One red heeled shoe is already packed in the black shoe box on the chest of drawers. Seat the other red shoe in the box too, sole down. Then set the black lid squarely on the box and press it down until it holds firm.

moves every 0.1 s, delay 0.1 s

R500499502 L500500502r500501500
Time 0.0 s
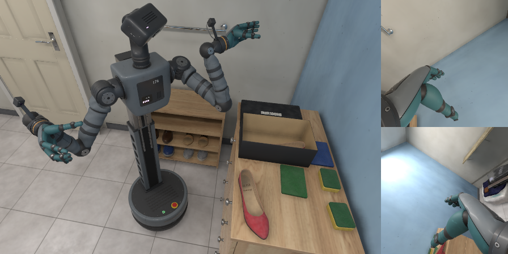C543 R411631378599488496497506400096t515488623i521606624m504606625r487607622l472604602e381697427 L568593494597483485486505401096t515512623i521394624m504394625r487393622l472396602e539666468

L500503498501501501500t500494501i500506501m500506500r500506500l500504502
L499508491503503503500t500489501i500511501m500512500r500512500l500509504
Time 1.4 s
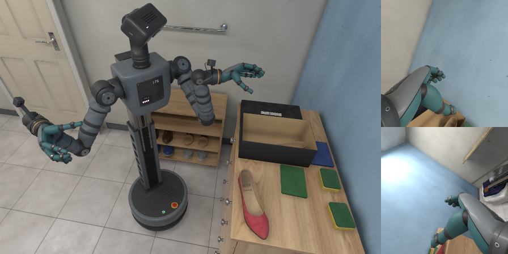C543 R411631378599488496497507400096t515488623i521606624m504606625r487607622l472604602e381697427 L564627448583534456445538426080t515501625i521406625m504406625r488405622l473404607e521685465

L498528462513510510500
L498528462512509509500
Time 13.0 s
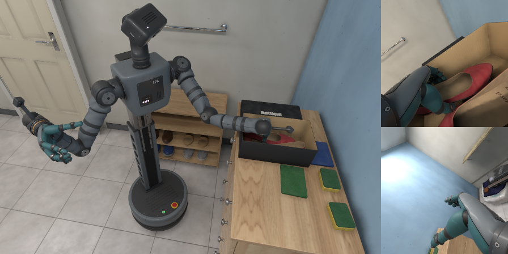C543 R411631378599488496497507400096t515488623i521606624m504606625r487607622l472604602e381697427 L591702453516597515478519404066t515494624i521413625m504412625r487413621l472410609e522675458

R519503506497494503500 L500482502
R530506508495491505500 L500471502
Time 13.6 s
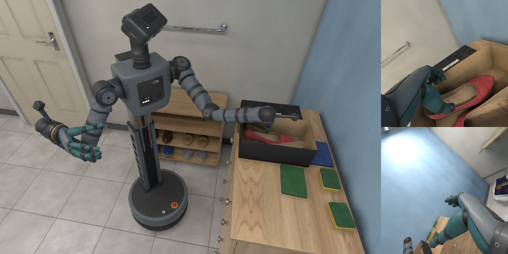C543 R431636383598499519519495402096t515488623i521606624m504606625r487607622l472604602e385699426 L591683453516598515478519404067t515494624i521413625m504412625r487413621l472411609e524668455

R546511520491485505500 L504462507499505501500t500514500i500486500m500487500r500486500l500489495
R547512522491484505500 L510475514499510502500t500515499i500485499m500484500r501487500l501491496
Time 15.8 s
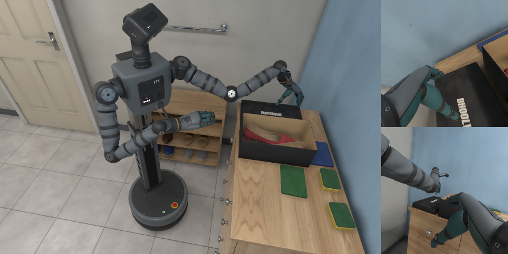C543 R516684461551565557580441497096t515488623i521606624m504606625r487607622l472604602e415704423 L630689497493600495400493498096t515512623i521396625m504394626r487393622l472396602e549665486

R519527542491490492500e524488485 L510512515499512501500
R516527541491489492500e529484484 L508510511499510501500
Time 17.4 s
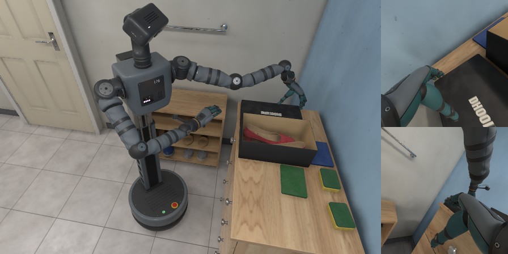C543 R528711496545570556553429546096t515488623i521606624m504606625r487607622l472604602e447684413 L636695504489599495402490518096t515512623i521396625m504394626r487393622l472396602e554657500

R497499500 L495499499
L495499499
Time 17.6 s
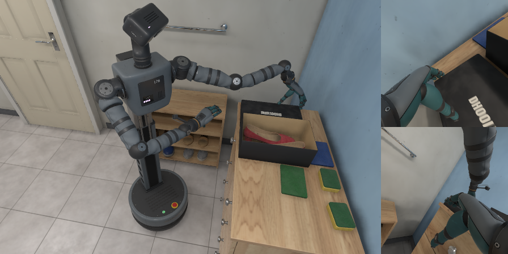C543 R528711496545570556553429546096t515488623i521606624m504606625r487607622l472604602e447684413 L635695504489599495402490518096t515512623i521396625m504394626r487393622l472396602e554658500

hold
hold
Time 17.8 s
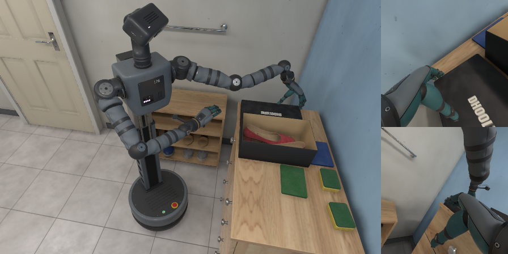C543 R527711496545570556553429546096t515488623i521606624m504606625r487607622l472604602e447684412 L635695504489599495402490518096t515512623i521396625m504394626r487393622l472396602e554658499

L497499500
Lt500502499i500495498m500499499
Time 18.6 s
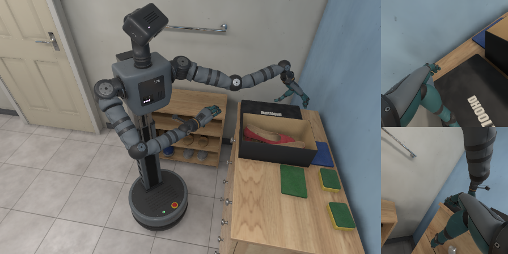C543 R528711496545570556553429546096t515488623i521606624m504606625r487607622l472604602e447684412 L635695504489599495402490518096t516534609i521374610m504375612r487375609l471382592e554659499

Lt499501499
Lt500501499l499498497
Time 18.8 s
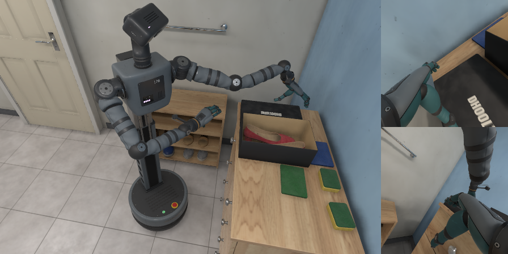C543 R528711496545570556553429546096t515488623i521606624m504606625r487607622l472604602e447684412 L635695504489599495402490518096t515536607i521370607m504371609r487371605l470376585e554659499

hold
Le501494497
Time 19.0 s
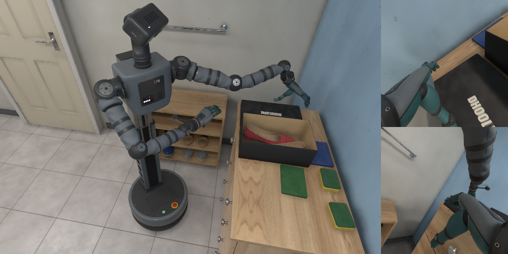C543 R528711496545570556553429546096t515488623i521606624m504606625r487607622l472604602e447684412 L635695504489599495402490518096t515536606i521370607m504370608r487370605l469376584e554659499

hold
L497505500
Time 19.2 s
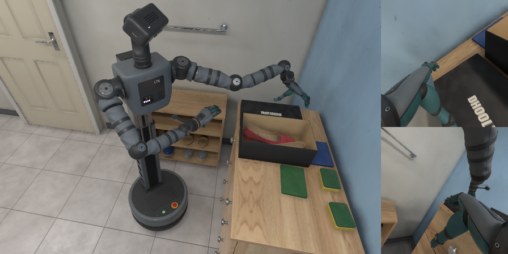C543 R528711496545570556553429546096t515488623i521606624m504606625r487607622l472604602e447684412 L635696503488599495402490518096t515536606i521370607m504370608r487370605l469375583e554658498

L497514501e499504501
L496522501e498507499
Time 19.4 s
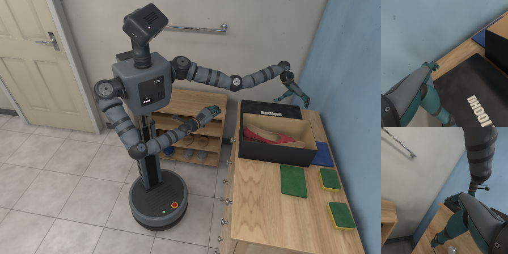C543 R528711496545570556553429546096t515488623i521606624m504606625r487607622l472604602e447684412 L635697504489599495402490518096t515536606i521370607m504370608r487370604l469375583e554658498

R498500501 L496526501e497511502
L495521501
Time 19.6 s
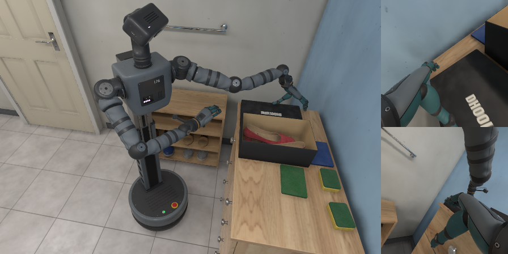C543 R528711496545570556553429546096t515488623i521606624m504606625r487607622l472604602e447684412 L634703504488599495402490518096t515536606i521370607m504370608r487370604l469375583e553660497

L493512502
L490505503500499500500
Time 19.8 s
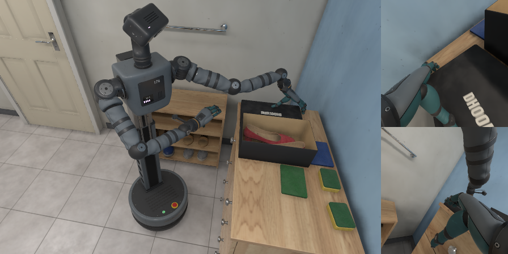C543 R528711496545570556553429546096t515488623i521606624m504606625r487607622l472604602e447684412 L634707504489599495402490518096t515536606i521370607m504370608r487370604l469375583e552663497

L487502504500498500500
L484501507500496500500
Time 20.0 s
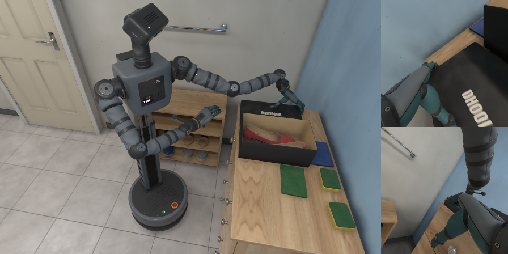C543 R527711496545570556553429546096t515488623i521606624m504606625r487607622l472604602e447684412 L632708505489599495402490517096t515537606i521370606m504370608r487370604l469375583e551665496

L481500510500494500500
L479500512500494500500
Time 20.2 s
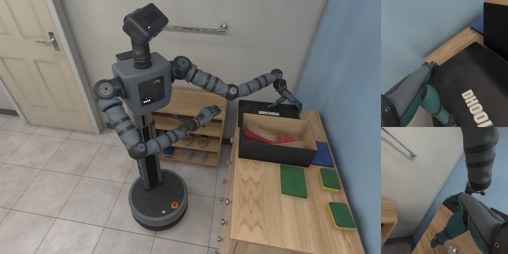C543 R527711496545570556553429546096t515488623i521606624m504606625r487607622l472604602e447684412 L629708506489599494401490513096t515537606i521370606m504370608r487370604l469375583e550668494

L479500512500494500500i500501501
L479500511500494500500
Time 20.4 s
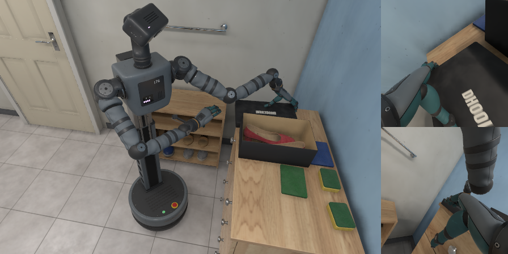C543 R527711496545570556553429546096t515488623i521606624m504606625r487607622l472604602e447684412 L625708509490599494401490509096t515537606i521370606m504370608r487370604l469375583e548672491

L479500511500493500500
L480500511500493500500t499499501i500501501
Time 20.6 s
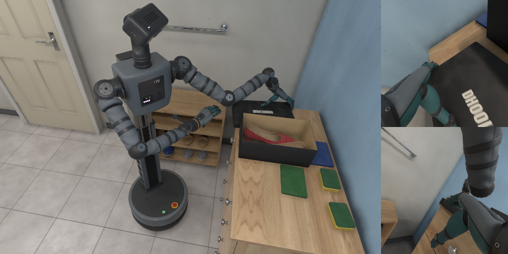C543 R527711496545570556553429546096t515488623i521606624m504606625r487607622l472604602e447684412 L620708511490599493401490504096t515537606i521370607m504370608r487370604l469375583e546675489

L480500511500494501500
L479500510500494501500i500502501
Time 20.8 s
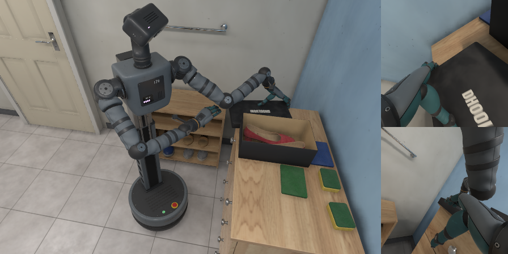C543 R527711496545570556553429546096t515488623i521606624m504606625r487607622l472604602e447684412 L615708514490599492401490497096t515537606i521370607m504370608r487370604l469375583e543678487

L480500510500494500500
L487498508500495500500
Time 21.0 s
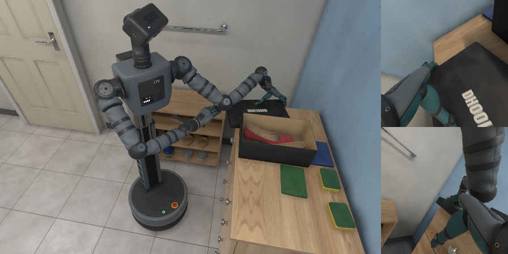C543 R527711496545570556553429546096t515488623i521606624m504606625r487607622l472604602e447684412 L612708516490599492401490494096t515536606i521370607m504370608r487370604l469375583e542679487

L496496505e502496498
L501496496500499500500
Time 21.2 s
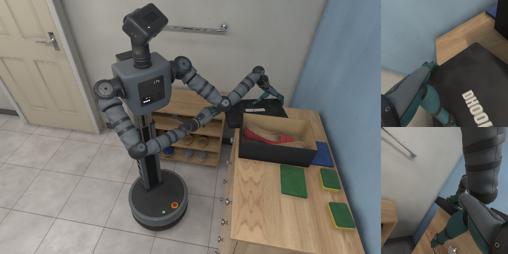C543 R527711496545570556553429546096t515488623i521606624m504606625r487607622l472604602e447684412 L610708518490599492401489491096t515536606i521371607m504370608r487370604l469375583e541680486

L503496486i500499500
L503498477500500501500t501500500
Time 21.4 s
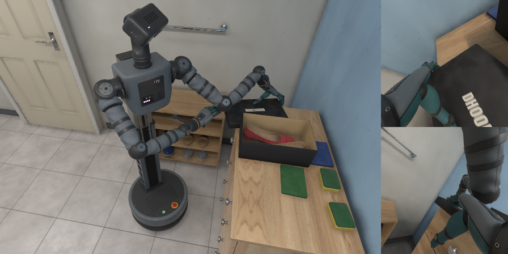C543 R528711497545570556553429546096t515488623i521606624m504606625r487607622l472604602e447684412 L611707515490599492401489490096t514536606i521371607m504370608r487370604l469375583e541679484

L503499472
L502500474500500501500
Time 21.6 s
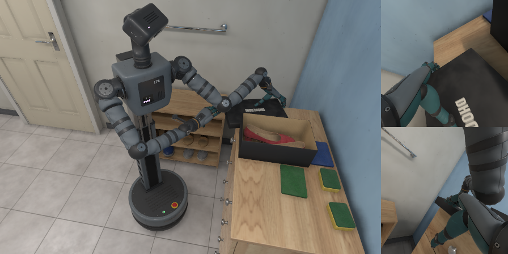C543 R527711496545570556553429546096t515488623i521606624m504606625r487607622l472604602e447684412 L612707511489599492401488490096t515536606i521370607m504370608r487370604l469375583e541679483

L501500480
L500499490
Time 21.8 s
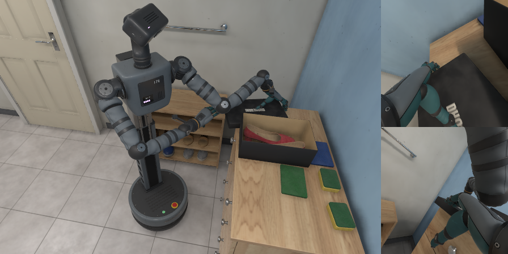C543 R527711496545570556553429546096t515488623i521606624m504606625r487607622l472604602e447684412 L613707505488599492401488490096t515536606i521370607m504370608r487370604l469375583e540678480

L499499497
hold
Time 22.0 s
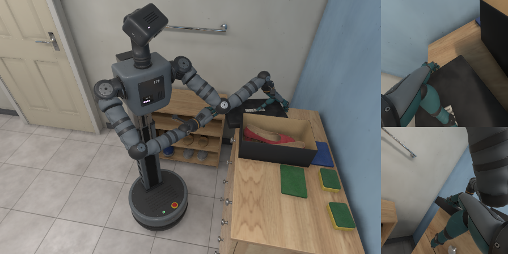C543 R527711496545570556553429546096t515488623i521606624m504606625r487607622l472604602e447684412 L613707503489599492401488490096t515536606i521370607m504370608r487370604l469375583e539678479

hold
hold
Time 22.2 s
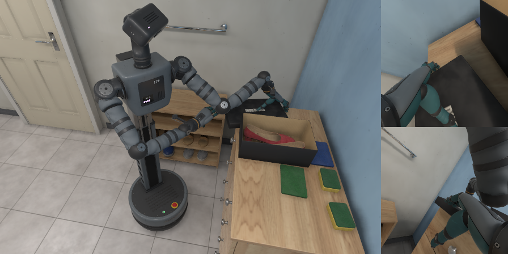C543 R527711496545570556553429546096t515488623i521606624m504606625r487607622l472604602e447684413 L613707503489599492401488490096t515536606i521370607m504370608r487370604l469375583e539678479

L498499500
R500502501
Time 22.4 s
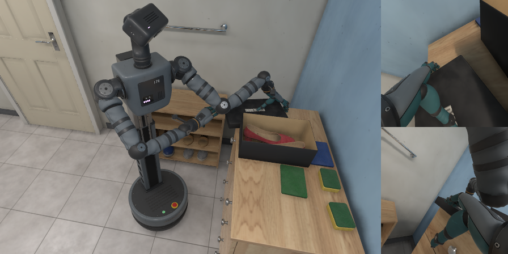C543 R527711496545570556553429546096t515488623i521606624m504606625r487607622l472604602e447684413 L613707503489599492401488490096t515536606i521370607m504370608r487370604l469375583e539678479

R503507502500501499500 L497499499500501500500
R506512503 L497500498
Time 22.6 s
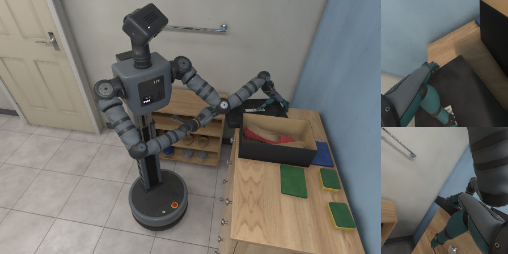C543 R528712497546569556553429546096t515488623i521606624m504606625r487607622l472604602e447684413 L613707503489599492401488490096t515536606i521370607m504370608r487370604l469375583e539678479

R508516504500501499500 L497500498500501500500
R509516503500502500500e507505513 L497499499500501500500
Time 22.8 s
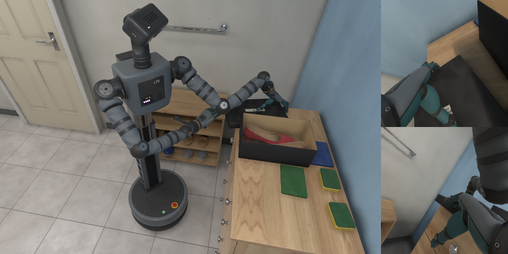C543 R530715497546569555553428545096t515488623i521606624m504606625r487607622l472604602e448685414 L612708503488599492401488491096t515536606i521370607m504370608r487370604l469375583e539678478

R507510502e505504510 L495499499500501500500
R505504501 L494500499
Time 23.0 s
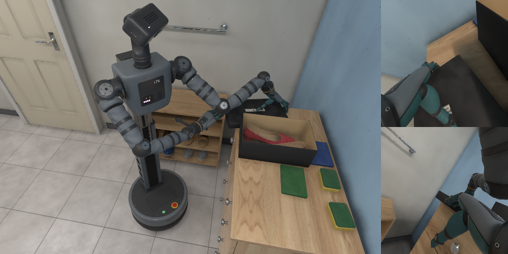C543 R532719498547569555554428544096t515488623i521606624m504606625r487607622l472604602e449686417 L612708502488599492401488492096t515536606i521370607m504370608r487370604l469375583e539678478

R504502501 L493500500
R504501501 L493500500
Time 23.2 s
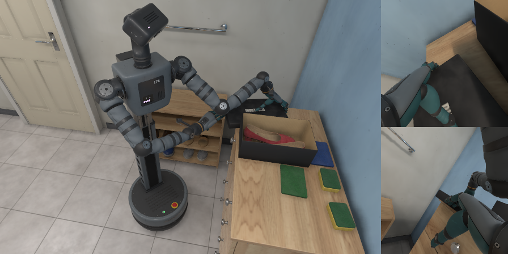C543 R534719498547569555554428544096t515488623i521606624m504606625r487607622l472604602e450686418 L611708502488599492401488492096t515536606i521370607m504370608r487370604l469375583e538679478

R504500501 L493501500
R503500500 L494501500
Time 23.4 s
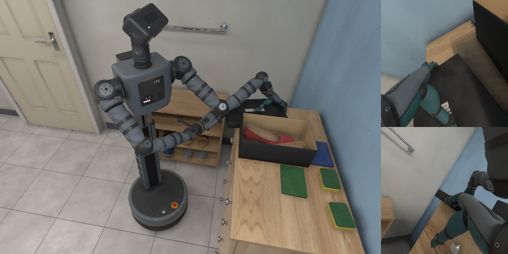C543 R535719498547569555554428544096t515488623i521606624m504606625r489606622l472604602e451686419 L610708502489599492401488492096t515536606i521368606m504369608r487369604l469375583e537679477

L495500500
Rr497502500 Li499504503
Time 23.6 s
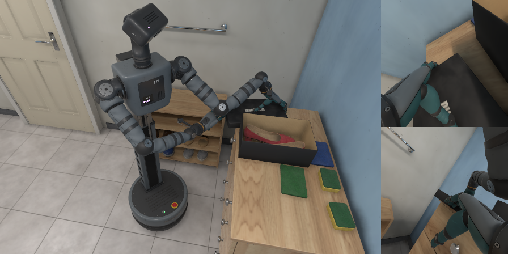C543 R535719498548569555553428544096t515488623i521606624m504606625r490605622l473604602e452686419 L610708502489599492401488492096t515536606i521367605m504368607r487368603l469375583e537680477

Rr496503500 Li499505503m501502501
Rr496503499 L496501500i499506504m501503502r500502502
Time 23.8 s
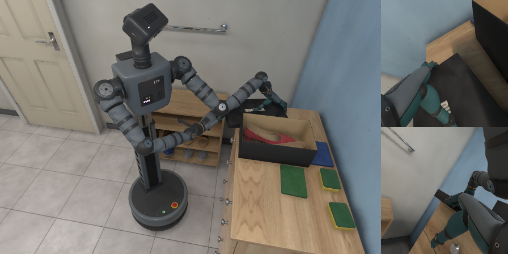C543 R535719498548568555553428544096t515488623i521606624m504606625r490605622l473604602e452686419 L609708502489599492401488492096t515536606i521367605m504368607r487368603l469375583e537680477

R501497500r495504499l498501499 L496497500i500507504
R501489499499500501500 L496489500m500504502r501503502
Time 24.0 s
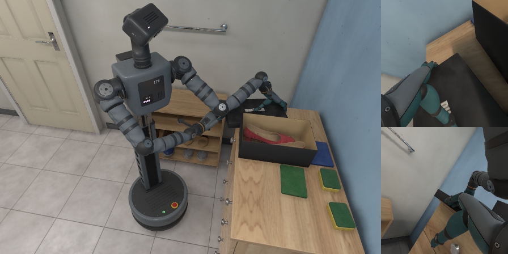C543 R535719498548568555553428544096t515488623i521606624m504606625r490605622l473604603e452686420 L609708502489599492401488492096t515536606i521367605m504368607r487368603l469375583e537680477

R501478498499500500500r494505499 L496478500499500500500i500507505
R501467498498500500500 L495467500498500499500i499507505m500504502r500503502
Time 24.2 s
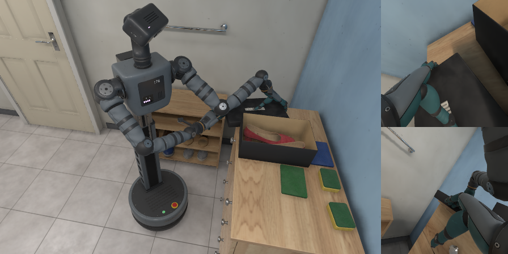C543 R535716498548569555553428545096t515488623i521606624m504606625r489603622l473602604e452685419 L610705502489599492401488492096t515536606i521369605m504369608r488368604l469375583e537679477

R501459498r494508498 L495459500i499507505r500503502e511477495
R501456498498500500500r494509498 L495456500498499500500e512468492
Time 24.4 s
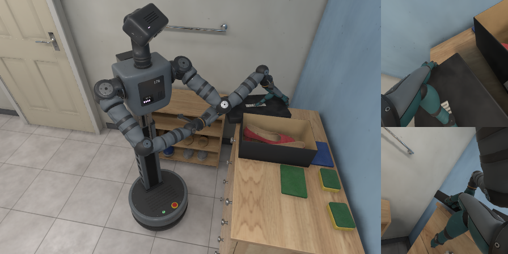C543 R535709498548569554552428546096t515488623i521606624m504606625r489602623l473601604e452683417 L609697502490599490401489493096t515536606i521369605m504369608r488369604l469375583e539676477

R501456497498500500500r493510497l498504498 L495456499498499500500i499508505m500504502e511465492
R502456497498500500500r493511497 L496456499498500500500e510464494
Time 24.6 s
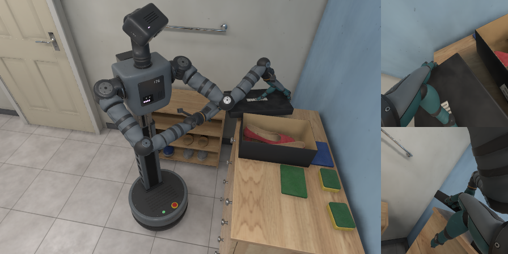C543 R535700497548570553552428547096t515488623i521606624m504606625r489603623l473601604e453680414 L609687502490599489401489492096t515536606i521369605m504369608r488369604l469375583e542669475

R503458494498501500500l497505497 L496457495498501500500i499508506e507464493
R504462487499502500500r493511496l497505497 L497462485498501500500e501464488
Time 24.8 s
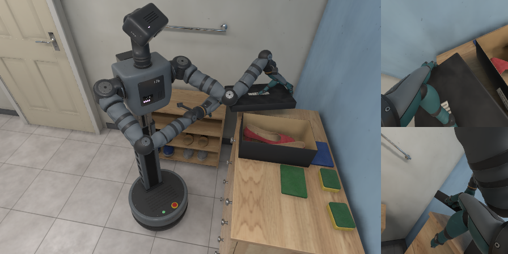C543 R535690497549570552551429548096t515488623i521606624m504606625r489604622l472603603e454675412 L610677501491599488401490493096t515536606i521369605m504369608r488369604l469375583e544661474

R505471478499504500500r493511496 L498471473499502500500i500509506e494467482
R507484470499505501500r492512496 L500484461500504500500r500503502e488479479
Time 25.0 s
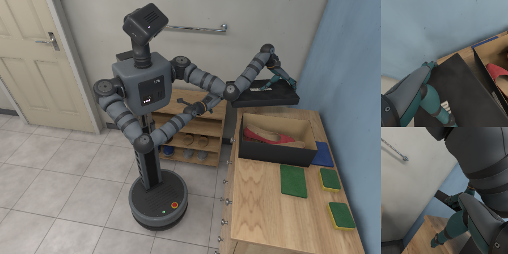C543 R536683494550570551551429548096t515488623i521606624m504606625r489605622l472605602e455670409 L610670497491599486401490494096t515536606i521368606m504369608r488369604l469375583e545653471

R508495466499506501500 L501495453500505500500i499510507e486490480
R509499465500506502500 L501500451500506500500m500505503e487496483
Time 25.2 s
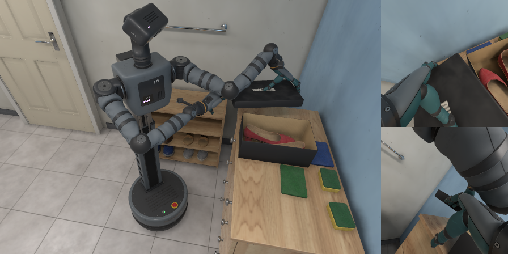C543 R537681487552570549552429547096t515488623i521606624m504606625r488606621l472606601e453667405 L611667488491599487401490497096t515536606i521369606m504369608r488369604l469375583e543647467

R510500465500507502500l498501499 L501502452500506500500i499510507e489497486
R510501464499507502500r491510497 L501502452500505500500i499511507m500505502
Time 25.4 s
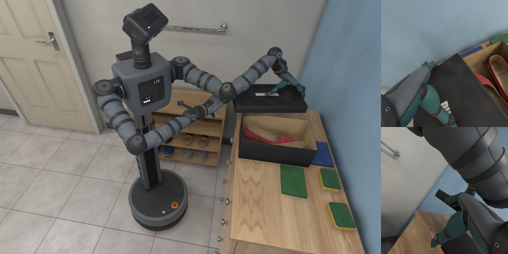C543 R538681479554570547554429544096t515488623i521606624m504606625r489607621l472606601e450664402 L613667477490599487401490502096t515536606i521368606m504369608r488369604l469375583e540646464

R509502465499506501500 L501503452500505500500m500505502
R509503466500506501500l498502499 L501504454499505500500i499512507
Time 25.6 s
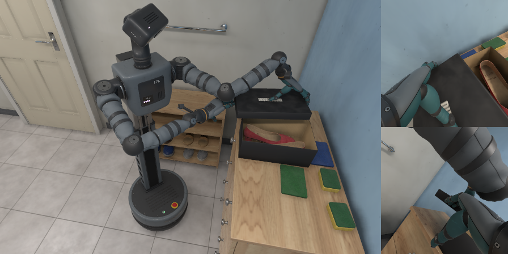C543 R540681472556570545556429542096t515488623i521606624m504606625r489605622l471604602e448662400 L614668467490599488401490506096t515536606i521369606m504369608r488369604l469375583e538645461

R509504468500506502500 L500505457499504500500r500503502
R508504471500506502500r491512496l499502499 L499505462500504500500r500503502
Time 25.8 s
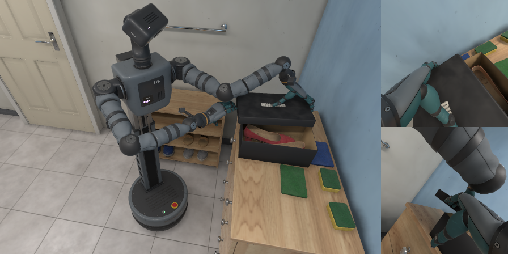C543 R541682465557570543557428540096t515488623i521606624m504606625r488606622l471605602e446660398 L616668457489599488401490509096t515536606i521370606m504370608r488369604l469375583e537645460

R508505474500506502500r490512496 L498506465500504501500i499511507
R508506475500505502500 L498507467500504500500
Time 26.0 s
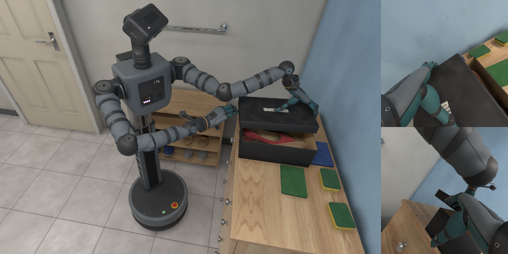C543 R542683459559570541559428538096t515488623i521606624m504606625r488606622l471606601e444658396 L617669449489599489401490512096t515536606i521370606m504370608r488369604l469375583e537644460

R507505477500505502500 L498507470499504500500
R506504481l499500500 L497506476
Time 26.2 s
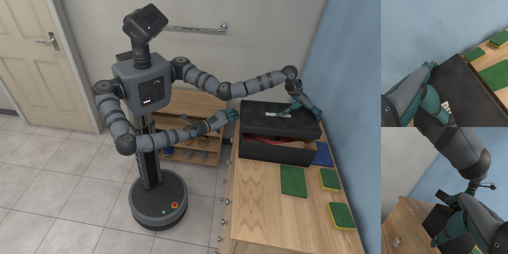C543 R544685454560570539560429536096t515488623i521606624m504606625r488606622l471606601e443656395 L618671441488599489402490516096t515536606i521370606m504370608r488369605l469375583e537643461

R505503486500503502500 L495505484500502500500i499512507
Rl500499500 L494503492500501500500
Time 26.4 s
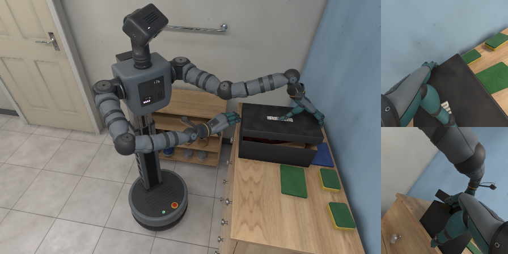C543 R544685451560570539560429536096t515488623i521606624m504606625r488606622l471606601e443656395 L618672438488599489402490517096t515536606i521370606m504370608r488369604l469375583e538643461

R502500496r489512495
Rr489513495l500499501
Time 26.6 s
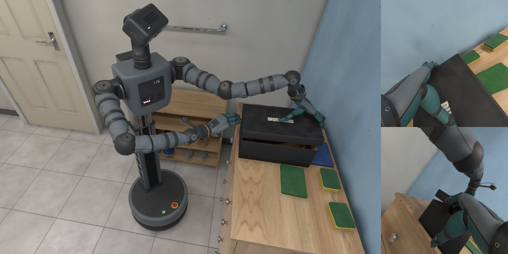C543 R544686451560570538561429535096t515488623i521606624m504606625r488606622l471605602e443655395 L618672437488599489402490517096t515536606i521370607m504370608r488369605l469375583e538643461

R502499497500502501500l501498501
Rl501499501
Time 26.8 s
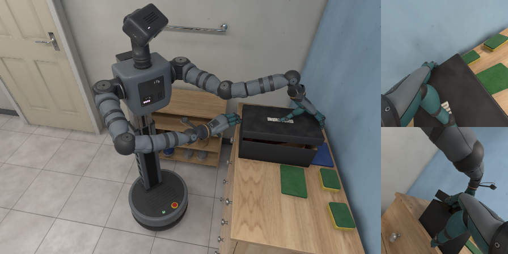C543 R544686450560570538561429535096t515488623i521606624m504606625r488605622l471605602e443655395 L618672437489599489402491517096t515536606i521370607m504370608r488370605l469375583e538643461

hold
R503501499501501502500r489514494 L494504500501500501500
